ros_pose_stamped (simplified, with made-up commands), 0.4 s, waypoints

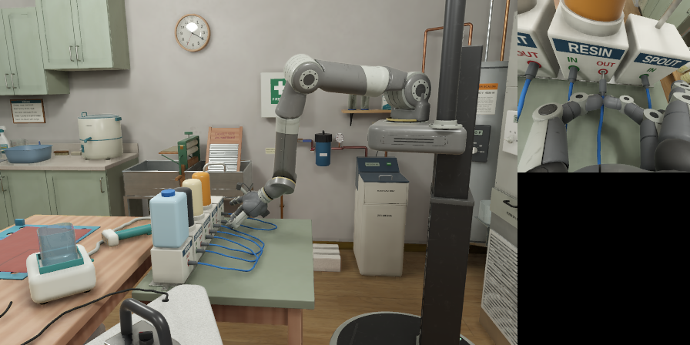R 664 178 772, 77 7 -63, 23 -96 17, 0, tips 0 -14 159, 30 116 165, 0 9 161, -30 111 168. Camera -16 1428 1276, 40 -89 -21, -92 -40 -2
pose: {position: {x: 0.6637, y: 0.1785, z: 0.7718}, orientation: {x: 0.891, y: 0.144, z: 0.429, w: 0.027}}
gripper: {position: 0.0000}
thumb: {thumb_x: 0.0000, thumb_y: -0.0136, thumb_z: 0.1589}
index: {index_x: 0.0303, index_y: 0.1158, index_z: 0.1646}
middle: {middle_x: 0.0000, middle_y: 0.0089, middle_z: 0.1609}
ring: {ring_x: -0.0303, ring_y: 0.1111, ring_z: 0.1681}

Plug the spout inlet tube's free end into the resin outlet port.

pose: {position: {x: 0.6735, y: 0.1810, z: 0.7751}, orientation: {x: 0.892, y: 0.140, z: 0.428, w: 0.030}}
gripper: {position: 0.0003}
thumb: {thumb_x: 0.0000, thumb_y: 0.0004, thumb_z: 0.1493}
index: {index_x: 0.0303, index_y: 0.1041, index_z: 0.1720}
middle: {middle_x: 0.0000, middle_y: -0.0135, middle_z: 0.1452}
ring: {ring_x: -0.0303, ring_y: 0.1091, ring_z: 0.1691}
